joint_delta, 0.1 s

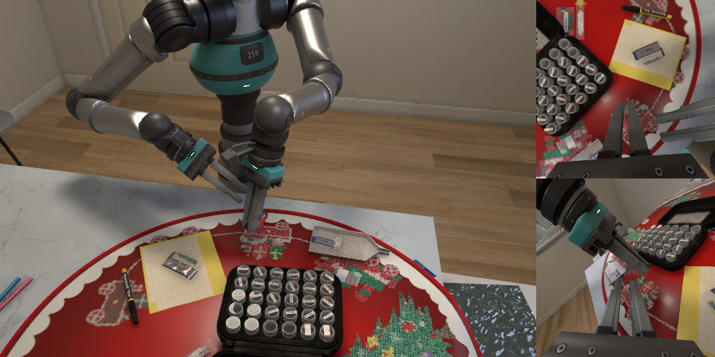R joints -37 43 17 139 -126 37 28, 353 -204 120, 79 42 -45, 14 -83 -54, 13. L joints 64 -17 -62 59 53 -88 163, 415 -220 97, 4 -28 -96, -99 -16 0, 7. Torso joints 186. Camera 969 -541 694, -66 44 -61, 55 83 -1

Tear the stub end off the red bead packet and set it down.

R551473441478507492527500 L516494488472501458490498
